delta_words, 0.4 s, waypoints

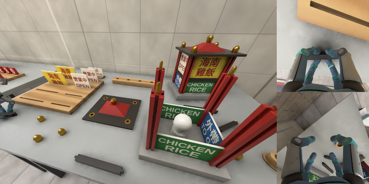R 483 176 105, 0 100 1, -100 0 7, 55, tips 0 -34 123, 34 0 123, 0 34 123, -34 0 123. L -562 294 259, 2 100 0, 66 -1 75, 22, tips 0 18 122, 18 0 122, 0 -17 122, -17 0 122. Base. Head 15 35. Camera 307, 0 57 82, 100 0 0

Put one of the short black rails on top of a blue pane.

R right 0 close 1t500500500i500500500m500500500r501500500 L right 32 up 36 near 4 cw 1 close 15t500493497i489500495m500510496r512500495 B500500500 E500500
